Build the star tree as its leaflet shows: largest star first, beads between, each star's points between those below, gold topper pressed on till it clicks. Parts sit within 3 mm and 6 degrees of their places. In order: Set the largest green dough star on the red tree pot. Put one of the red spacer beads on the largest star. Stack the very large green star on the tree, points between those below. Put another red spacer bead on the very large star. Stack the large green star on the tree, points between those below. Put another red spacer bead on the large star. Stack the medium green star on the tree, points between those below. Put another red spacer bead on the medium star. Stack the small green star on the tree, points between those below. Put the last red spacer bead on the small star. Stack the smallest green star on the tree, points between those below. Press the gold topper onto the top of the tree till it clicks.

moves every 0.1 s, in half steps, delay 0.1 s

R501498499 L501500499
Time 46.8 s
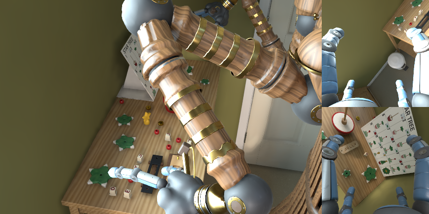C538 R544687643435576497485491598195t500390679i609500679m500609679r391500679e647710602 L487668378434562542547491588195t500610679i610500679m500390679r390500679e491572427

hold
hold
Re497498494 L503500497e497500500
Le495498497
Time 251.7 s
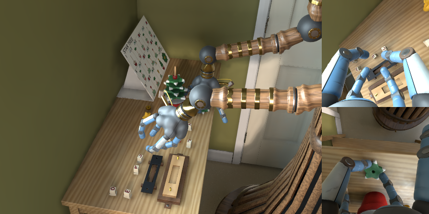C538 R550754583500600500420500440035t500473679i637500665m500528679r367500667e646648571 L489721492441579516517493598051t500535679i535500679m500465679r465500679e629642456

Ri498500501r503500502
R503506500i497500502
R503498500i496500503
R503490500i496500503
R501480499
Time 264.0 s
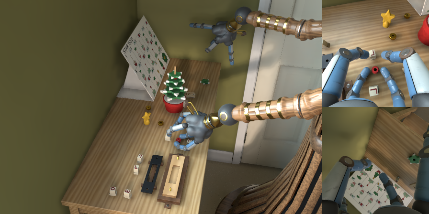C538 R565716667459578547447521418037t500472679i643500660m500529679r354500658e670645565 L515750531435567536493448585048t500533679i534500679m500466679r466500679e629642457

L503502497t500496498i493500497m500507497r507500497
Lt500498500i497500500m500502500r503500500
L500500497t500496501m500503501
L500500497i498500501m500497501r497500501
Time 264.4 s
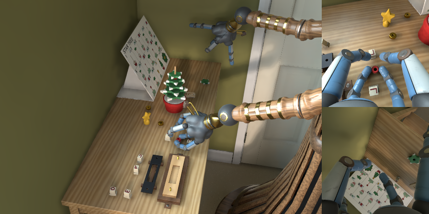C538 R565716667459578547447521418037t500472679i643500660m500529679r354500658e670645565 L515751531435567536493448585037t500528678i528500678m500471678r472500678e629642457

Lt500501500i499500500m500501500r501500500
L501500499t500498498i496500498m500505498r506500498
Lt500494497i490500496m500512496r513500496
L501498499t500491496i488500494m500513494r514500494
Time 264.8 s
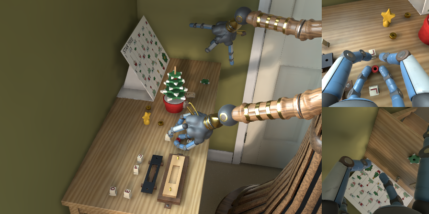C538 R565716667459578547447521418037t500472679i643500660m500529679r354500658e670645565 L515751531435567536493448585033t500526678i525500678m501473678r474501678e629642457

L501488499i491500496m498511495
L501476499t500497499i496500498r508497496
L500460497e519492491
L500446497m496507497
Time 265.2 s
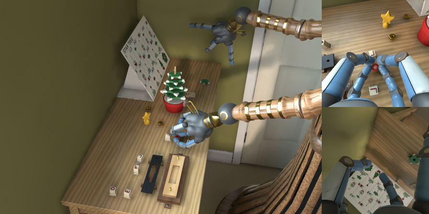C538 R565716667459578547447521418037t500472679i643500660m500529679r354500658e670645565 L515747531435567536493448585021t500518675i515500673m504478676r479505676e631641455

L501426501500502500500e527488479
L501412507500508500500e522490464
L499404517500512500500e507492454
L499402528501516501500
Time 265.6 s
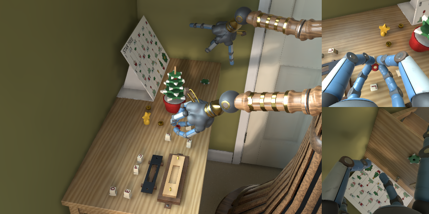C538 R565716667459578547447521418037t500472679i643500660m500529679r354500658e670645565 L515733532436567538495448585021t500518675i515500673m504478676r479504676e635639450

L497404538501518501500
L497410548500518500500
R501498499 L498416558500518500500
L498422566500518500500
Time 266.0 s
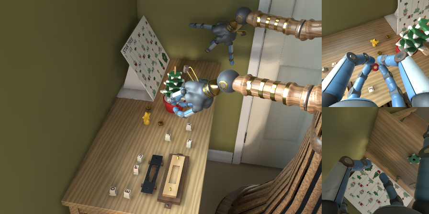C538 R565716667459578547447521418037t500472679i643500660m500529679r354500658e670645565 L515712540441567546506448585021t500518675i515500673m505478676r479504676e632639443

L499426574501518499500e453516507
L500432578503518500500e448518514
L498440582501518501500
L498446585500518500500
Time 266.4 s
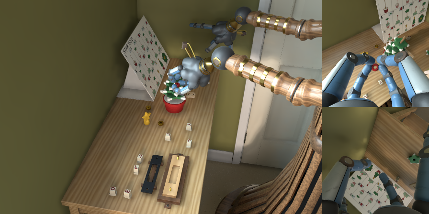C538 R565716667459578547447521418037t500472679i643500660m500529679r354500658e670645565 L514695559449567554519448583021t500518675i515500673m505478676r479504676e620643446

L498454591500518500500
L501464594501518499500
L500478589501516499500
L498492582500516500500
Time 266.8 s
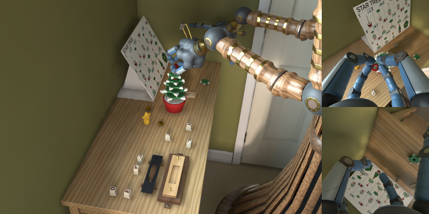C538 R565716667459578547447521418037t500472679i643500660m500529679r354500658e670645565 L514686580457567560530448580021t500518675i515500673m505478676r479504676e606647456

L500508554
L503518524
L503512506
hold
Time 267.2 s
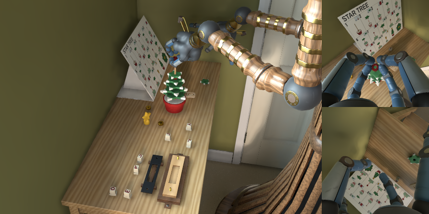C538 R565716667459578547447521418037t500472679i643500660m500529679r354500658e670645565 L514688591460567562534448578021t500518675i515500673m505478676r479504676e601648461

L500500494
hold
L500500497
hold
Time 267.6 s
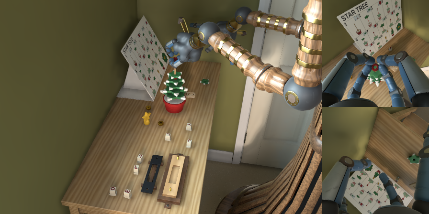C538 R565716667459578547447521418037t500472679i643500660m500529679r354500658e670645565 L514688591460567562534448578021t500518675i515500673m505478676r479504676e601648461

L502504496
L502512496
L503520495
L504524496
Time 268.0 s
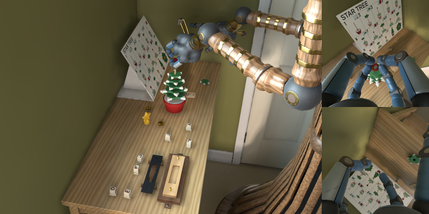C538 R565716667459578547447521418037t500472679i643500660m500529679r354500658e670645565 L514691591460567562534448578021t500518675i515500673m505478676r479504676e601648461

L503522497503502500500
L500516497
L500510497500500500500
L503508497
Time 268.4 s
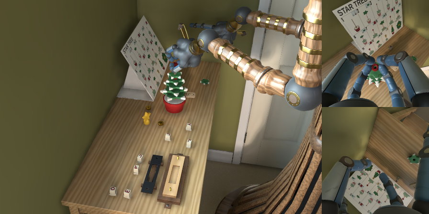C538 R565716667459578547447521418037t500472679i643500660m500529679r354500658e670645565 L514695591460567563535447577021t500518675i515500673m505478676r479504676e602648460

L503506497
hold
hold
L500498497
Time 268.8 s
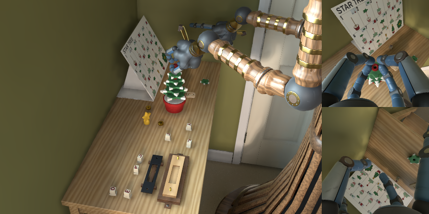C538 R565716667459578547447521418037t500472679i643500660m500529679r354500658e670645565 L514696590460567563535447578021t500518675i515500673m505478676r479505676e602648460

hold
L500502497
L500510497
L500520497
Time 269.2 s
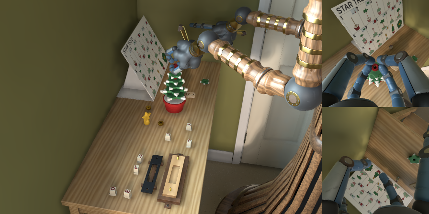C538 R565716667459578547447521418037t500472679i643500660m500529679r354500658e670645565 L514697590460567563535448578021t500518675i515500673m505478676r479505676e602648460

L501528499
L503528497
L502520496
L502512496
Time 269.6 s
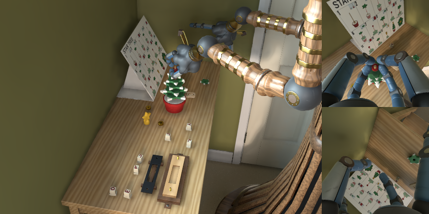C538 R565716667459578547447521418037t500472679i643500660m500529679r354500658e670645565 L514703591460567563535448578021t500518675i515500673m505478676r479505676e601648461

hold
hold
hold
L500496500t500502500i502500501m496504497r505496497
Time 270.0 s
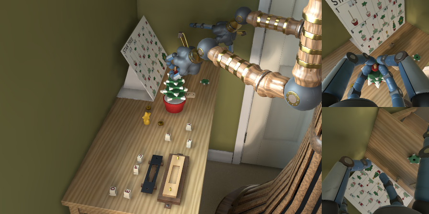C538 R565716667459578547447521418037t500472679i643500660m500529679r354500658e670645565 L514704590460567563535447578021t500518675i515500673m505478676r479505676e601648461

L500494500t500510502i511500503m496496500r495496500
L500494500t500518503i521500505m496486502r485496502
L500494500t500518503i522500505m496484503r483496503
L499492499i515500503m497486502r485497502
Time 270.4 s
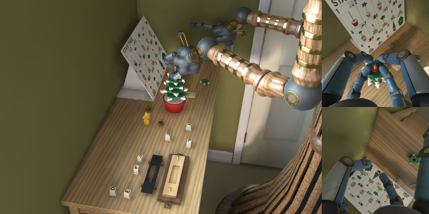C538 R565716667459578547447521418037t500472679i643500660m500529679r354500658e670645565 L514703591460567563535447578042t500531678i528500677m501470677r471501677e601648461

L500492497
L500492497m499493501r493499501
L501490499r495499501
Lm500500501r498500500
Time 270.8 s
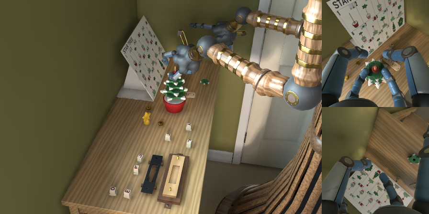C538 R565716667459578547447521418037t500472679i643500660m500529679r354500658e670645565 L514701591460567563535447578060t500539679i539500679m500460679r460500679e601648461

Lm500502500r501500500
Lr503501500
hold
R500496497 L500496497t500499500i499500500m500502500r502500500
R498492491499502499500 L502484496t500497500i496500499m500504499r503500499
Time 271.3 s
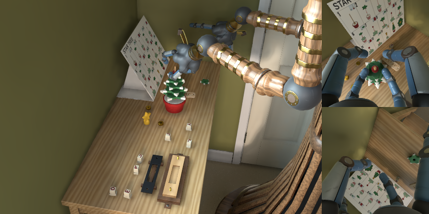C538 R565716667459578547447521418037t500472679i643500660m500529679r354500658e670645565 L514701591460567563535447578059t500539679i539500679m500460679r461500679e601648461

R494490481496502496500 L505470490t500494498i491500497m500509497r508500497
R488500468488502489500 L515462465494506505500t500499500i499500500m500501500r501500500
R481516458481504485500 L522462437485512511500t500502501i502500501
R476532452475506482500 L503472419479516513500t500503501
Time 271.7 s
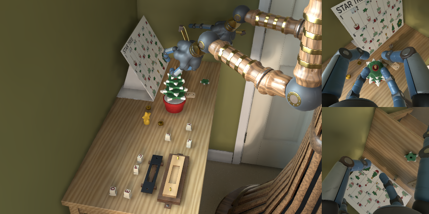C538 R563717662464583542447519418037t500472679i643500660m500529679r354500658e667646566 L516694586460568562538451578051t500536678i534500678m500465678r465500678e606647457

R477544453473506479500 L478484412475518517500
R479550459471504477500 L461494412474520518500
R481554464471504477500 L452500414474520518500i501500500e500498482
R485558471470506479500 L449506417474520518500
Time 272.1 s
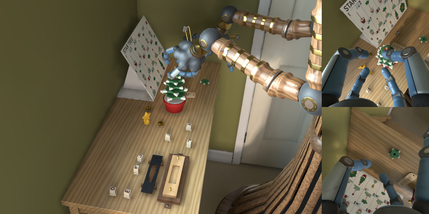C538 R559727652479594526445511417037t500472679i643500660m500529679r354500658e653648571 L511692567460574554555472579055t500538679i537500679m500463679r463500679e609646451

R489560475471506480500 L446506419472520520500
R491558481474504480500 L445510421472518520500
R494554487477504480500 L442512423474518518500
R497544494484504488500 L439514426474520518500
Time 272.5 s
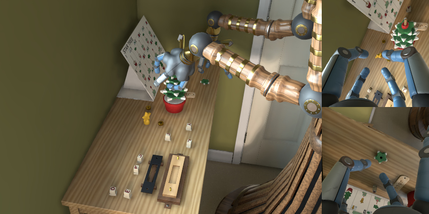C538 R557740647493599509443503418037t500472679i643500660m500529679r354500658e641648577 L500693552457577546567493574055t500538679i538500679m500463679r463500679e609646450

R500530497492502494500 L439516429474520518500
R501514499497500497500 L437520430474518518500
L436522431474518518500
R503498497 L434526436474518518500
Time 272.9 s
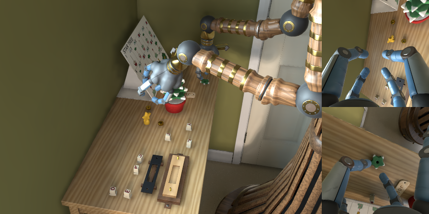C538 R556747646500600500442500418037t500472679i643500660m500529679r354500658e632646581 L484698534452580537578520559055t500538679i538500679m500463679r463500679e605647451

L434528441472520520500
L431532447472520520500
L430538452474518518500
L430544464476516519500
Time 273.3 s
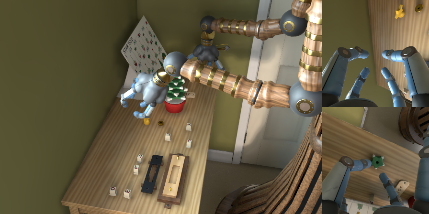C538 R556747646500600501442500418037t500472679i643500660m500529679r354500658e632647581 L471704522447579529581539543055t500538679i538500679m500463679r463500679e601647454

L435548475479516516500
L452540489485510511500
L472526499
L490512501
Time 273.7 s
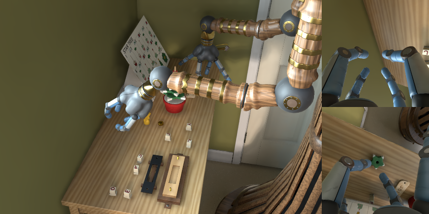C538 R556747646500600501442500418037t500472679i643500660m500529679r354500658e632647581 L456714517441577524581553526055t500538679i538500679m500463679r463500679e593648459

L500502500
hold
hold
hold
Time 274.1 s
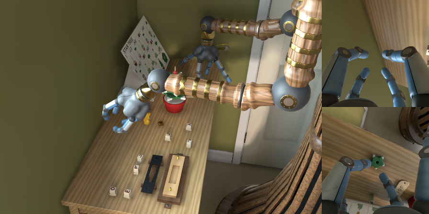C538 R556747646500600501442500418037t500472679i643500660m500529679r354500658e633647581 L455716517441577523580554526055t500538679i538500679m500463679r463500679e592648460

hold
hold
R501498501 L501498501
hold
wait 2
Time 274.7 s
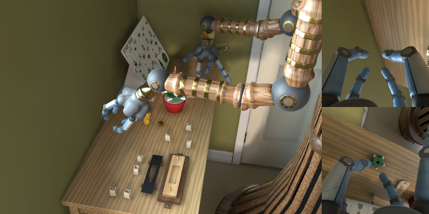C538 R556747646500600500442500418037t500472679i643500660m500529679r354500658e632647581 L455716517441577523580554526055t500538679i538500679m500463679r463500679e592648460

R501506499
R503516497
R504526499
R504532499499498501500
R501526499
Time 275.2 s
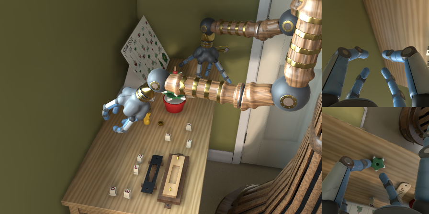C538 R557752646500600500442500418037t500472679i643500660m500529679r354500658e631646582 L455716517441577523580554526055t500538679i538500679m500463679r463500679e592648460

R500516500500500500500
hold
hold
Rt500502500i502500498m500498500
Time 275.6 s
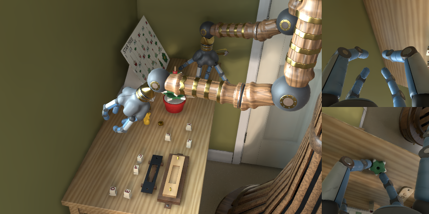C538 R557754647500600500443500418037t500472679i643500660m500529679r354500658e630646582 L455716517441577523580554526055t500538679i538500679m500463679r463500679e592648460

Rt500504500m500495500
hold
Rt500504500i503500497m500495500
Rt500504500m500495500
Rt500502499i503500498m500497498r502500502
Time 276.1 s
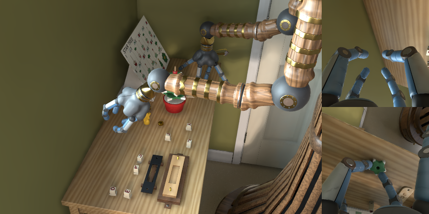C538 R557754646500600500443500418030t500476679i642500661m500525679r354500658e630646582 L455716517441577523580554526055t500538679i538500679m500463679r463500679e592648460

Ri501500499m500497498r505500505
Ri499500501r507500506
Ri496500503r505500504
hold
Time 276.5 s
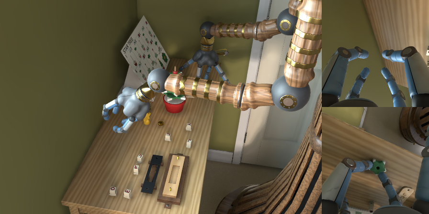C538 R557755646500600500443500418028t500476678i643500661m500524679r359500662e630646582 L455716517441577523580554526055t500538679i538500679m500463679r463500679e592648460

R503502497r503500502
R503504497i496500503r504500503
R501508499
hold
hold
